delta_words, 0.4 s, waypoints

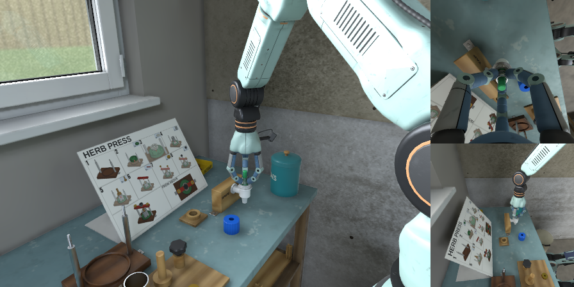R 80 393 754, 0 100 -1, -11 -1 -99, 16, tips 0 -16 146, 13 7 146, -14 8 146. Base. Camera 495, -1 35 94, 100 2 0

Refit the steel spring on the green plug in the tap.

R down 2 tipaway 0 close 15t500508497i490493494m510494495
